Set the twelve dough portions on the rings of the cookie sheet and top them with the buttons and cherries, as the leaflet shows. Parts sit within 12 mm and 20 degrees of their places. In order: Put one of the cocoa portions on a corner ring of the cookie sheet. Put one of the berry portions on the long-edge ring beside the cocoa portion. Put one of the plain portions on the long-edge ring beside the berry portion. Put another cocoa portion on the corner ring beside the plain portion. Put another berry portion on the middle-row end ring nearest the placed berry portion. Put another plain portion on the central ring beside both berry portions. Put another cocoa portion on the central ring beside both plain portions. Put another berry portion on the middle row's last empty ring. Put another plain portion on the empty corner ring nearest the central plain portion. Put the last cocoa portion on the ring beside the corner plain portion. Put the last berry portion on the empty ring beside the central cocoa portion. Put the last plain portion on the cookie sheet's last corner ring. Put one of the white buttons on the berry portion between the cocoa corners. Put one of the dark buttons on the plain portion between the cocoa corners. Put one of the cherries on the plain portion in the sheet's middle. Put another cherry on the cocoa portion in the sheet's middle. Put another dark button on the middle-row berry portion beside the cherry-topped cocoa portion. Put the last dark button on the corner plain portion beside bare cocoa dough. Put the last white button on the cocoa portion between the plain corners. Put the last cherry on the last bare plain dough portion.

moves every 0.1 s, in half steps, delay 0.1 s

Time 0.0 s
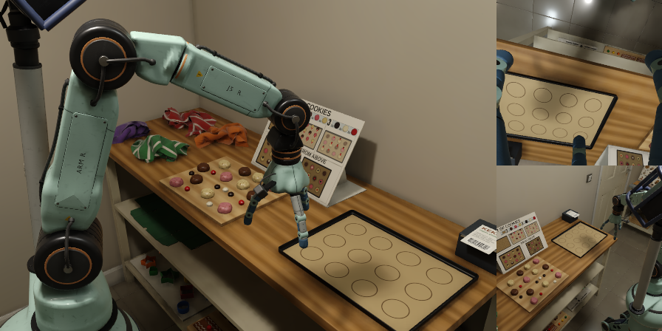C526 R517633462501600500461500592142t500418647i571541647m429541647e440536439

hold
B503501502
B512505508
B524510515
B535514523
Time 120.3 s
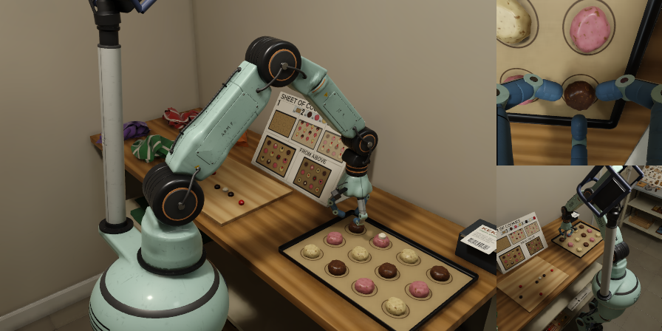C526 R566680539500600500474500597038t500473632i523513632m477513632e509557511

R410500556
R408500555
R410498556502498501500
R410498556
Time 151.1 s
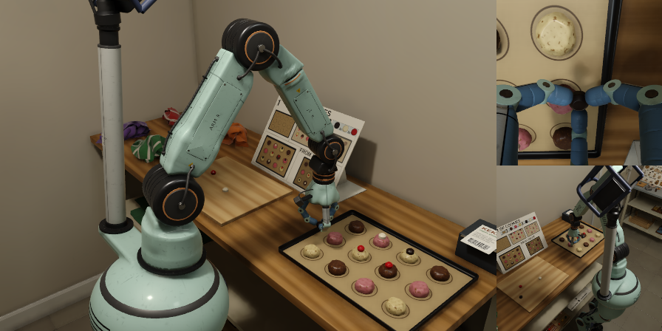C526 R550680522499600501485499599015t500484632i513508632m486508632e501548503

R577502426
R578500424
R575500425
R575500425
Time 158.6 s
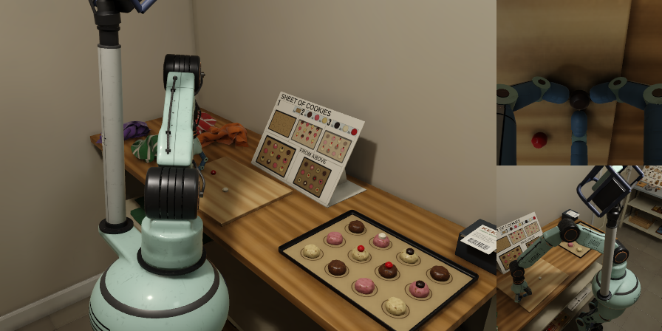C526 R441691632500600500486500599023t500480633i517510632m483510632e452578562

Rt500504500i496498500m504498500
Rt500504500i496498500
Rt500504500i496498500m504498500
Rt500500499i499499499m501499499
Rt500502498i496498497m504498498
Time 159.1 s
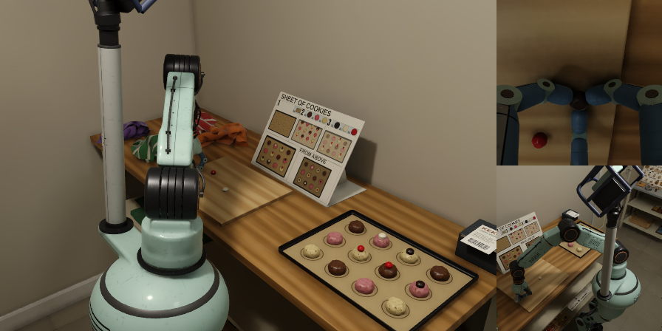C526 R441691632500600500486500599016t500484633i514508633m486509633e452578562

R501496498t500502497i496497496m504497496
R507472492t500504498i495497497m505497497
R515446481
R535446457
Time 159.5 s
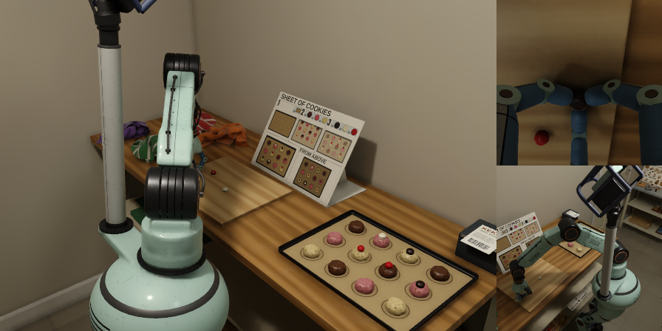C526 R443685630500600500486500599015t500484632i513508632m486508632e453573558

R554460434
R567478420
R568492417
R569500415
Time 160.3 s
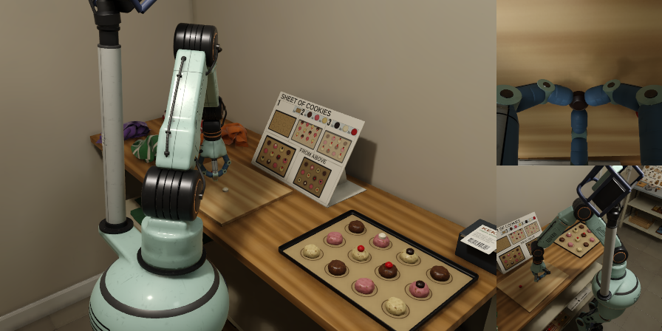C526 R470679597500600501485499599015t500484632i513508632m486508632e468552537

R568500417
R568500417
R568500417
R567500416
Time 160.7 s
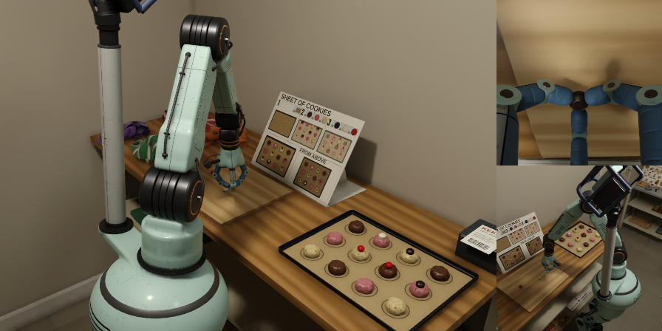C526 R487679577500600501485499599015t500484632i513508632m486508632e475547527

R567500416
R567500418
R568500417500500500500
R568500417
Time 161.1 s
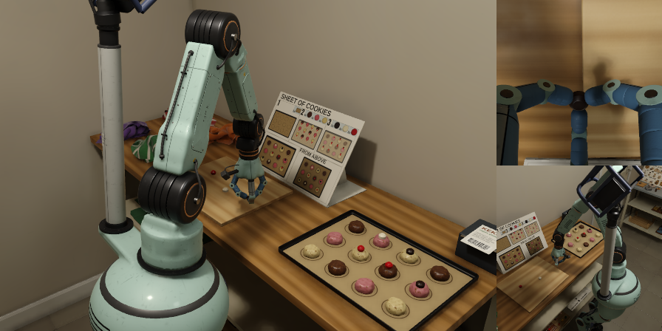C526 R500680560500600501485499599015t500484632i513508632m486508632e480543517

R568500417498500499500
R571500416
R568502417
R570500418
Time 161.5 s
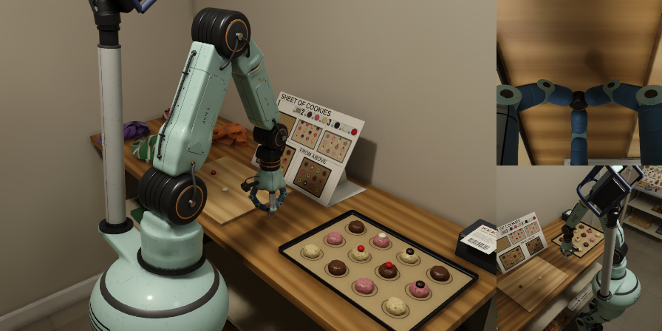C526 R515680542499600501485499599015t500484632i513508632m486508632e485542509

R571500416
R570502418
R569506419498500499500
R564516425
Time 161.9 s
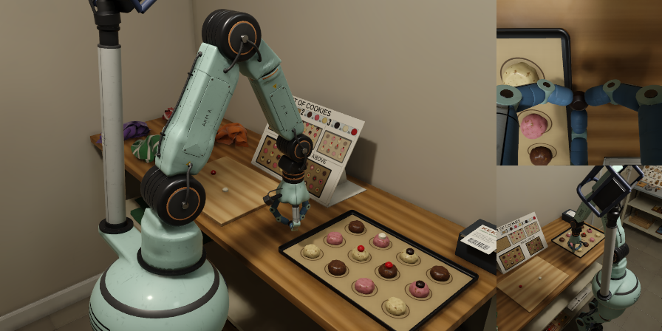C526 R530680524499600501485499599015t500484632i513508632m486508632e492543503

R553528436
R535538462
R516540484
R505524496
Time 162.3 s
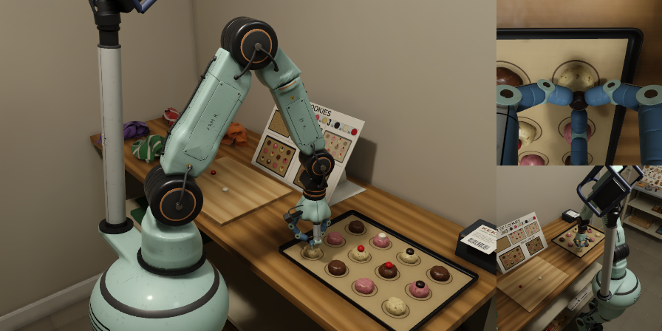C526 R539686512499600500485499599015t500484632i513508632m486508632e501548501

hold
R500502500
hold
Rt500502499i497498498m503498498
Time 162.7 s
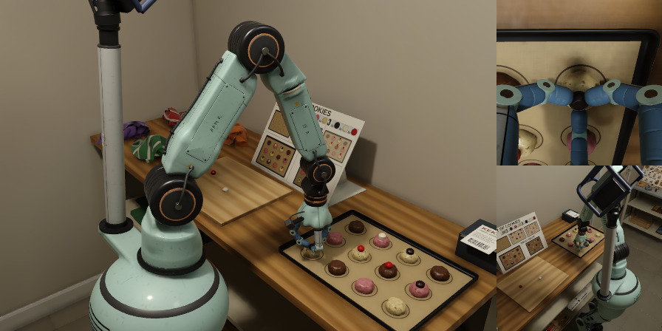C526 R540688512500600500485500599015t500484632i513508632m486508632e502548502

Rt500501499i499499499m501499499
R500502500t500499500i501501500m499501500
Rt500497500i503502500m497502500
R500498500t500495500i504503500m496503500
R500484500t500488501i510506500m490506500
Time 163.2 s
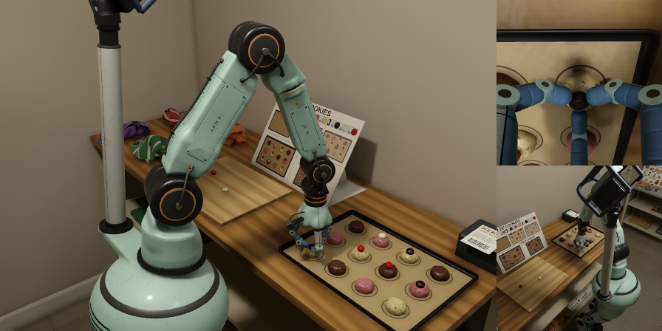C526 R540688512500600500485500599021t500481632i516509632m484510632e502548502

R497470505t500490500i508505500m493504500
R482464524t500494500i506503500
R464464549
R448474570t500501500m499500501
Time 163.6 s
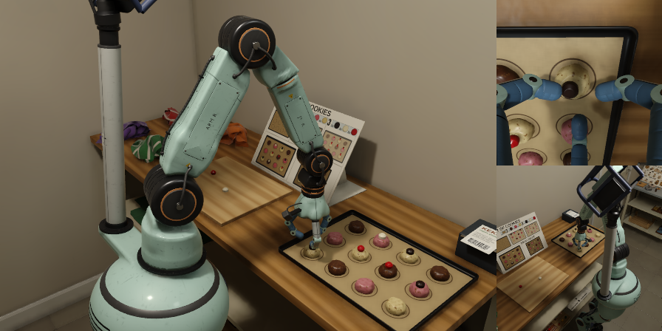C526 R536681517500600500485500599038t500472633i523513632m477514632e494544502

R440488581
R437498586
R434500587
R433500589
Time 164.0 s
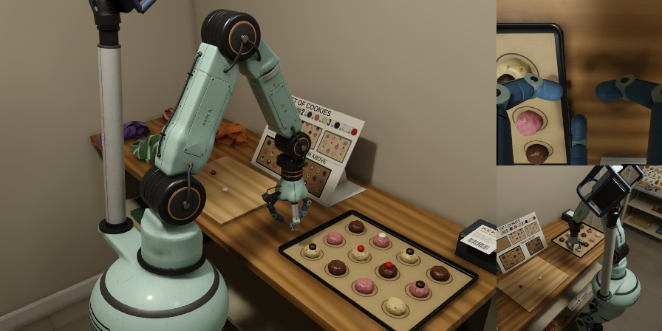C526 R522680536500600499485501599038t500473633i524513632m476514633e487542508

R437500586
R436502588
R436502588
R435500590
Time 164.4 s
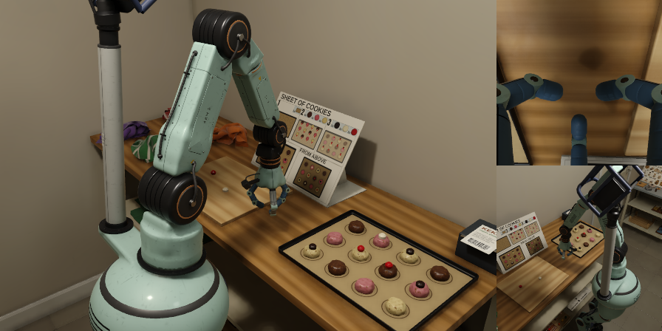C526 R506680557500600500485500599038t500473633i524513632m476514633e482544516

R434500587
R434502587
R436502588502500501500
R437502586
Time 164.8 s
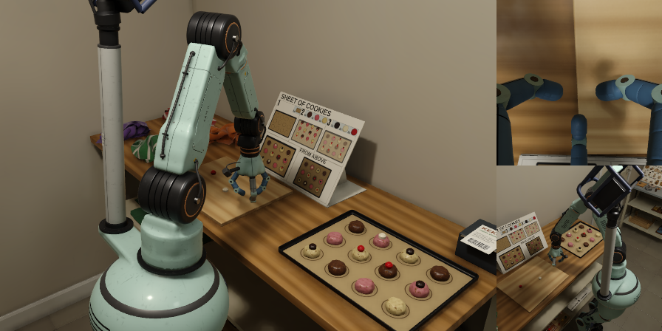C526 R494680573500600500485500599038t500473633i524513632m476514633e477547525

R435502590
R437506586
R440512581
R452522567
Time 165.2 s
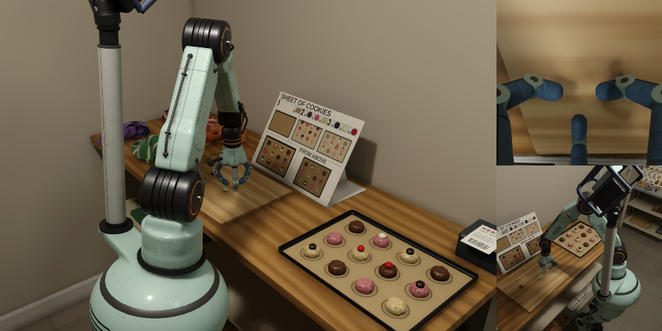C526 R480681592500600500485500599038t500473633i524513632m476514633e472552536

R464528549
R482520524
hold
R500500500
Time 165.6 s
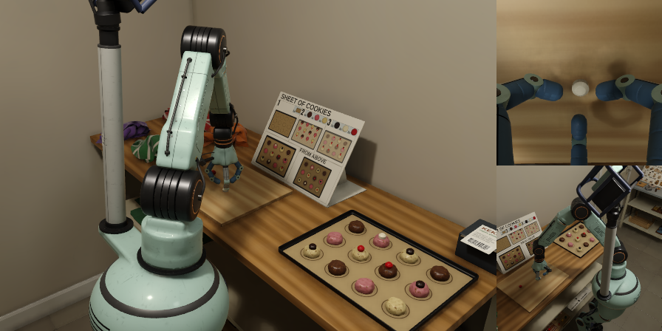C526 R475685599500600500485500599038t500473633i524513632m476514633e470556542

hold
R499502502t500505500i496498500m505497500
R501516503
R501530503i496498500
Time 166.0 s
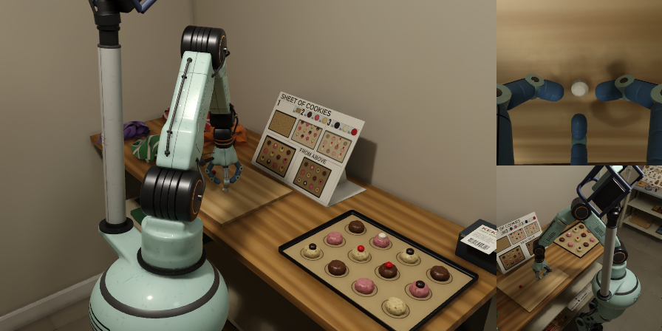C526 R475686599500600501485499599032t500476633i521512632m479512633e470557543

R502530501t500503500i496498500m505497500
R502520501t500503500i496498500m505497500
R500510500i496498500m505497500
Rt500503500i496498500m505497500
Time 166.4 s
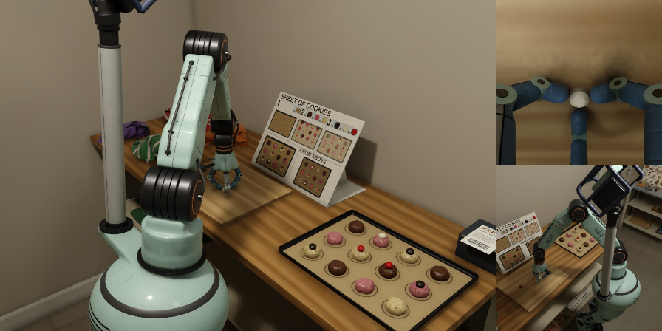C526 R475691599499600500485499599021t500480633i517510632m485508633e471560546

Rt500504500i496497500m505497500
Rt500504500i496497500m505497500
Rt500500499i498499500m501500499
Rt500501498i497499498m503498497
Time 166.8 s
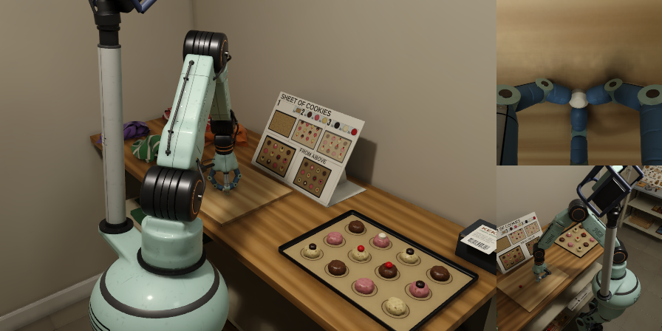C526 R475691599500600501485499599016t500482633i514508633m488507634e471560545

Rt500503497i495498496m505497495
Rm505497496
R501496498i497498498m504498498
R507470492t500502499
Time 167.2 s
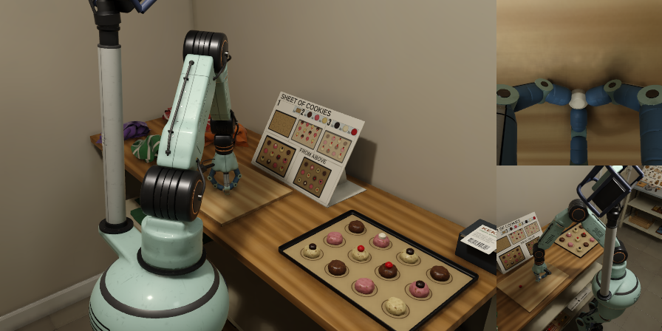C526 R475690599499600500485499599015t500482632i514508632m488506632e471560545

R515446481
R534446455i497498498
R552462430
R562480415
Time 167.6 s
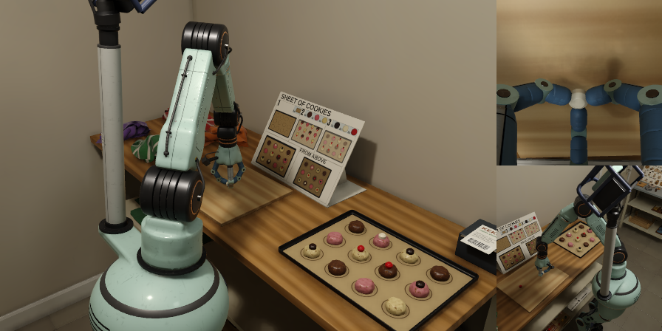C526 R482680590500600501485499599015t500482632i514508632m488506632e473551534

R563494414
R565500415
R565500415
R566500413
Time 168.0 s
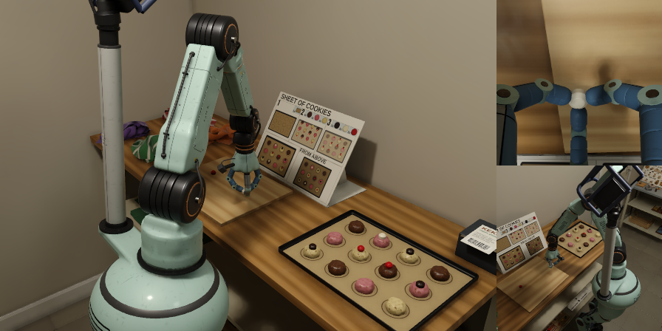C526 R498679568499600501485499599015t500482632i514508632m488506632e479546524

R566500413
R563500414
R566500413
R567502411
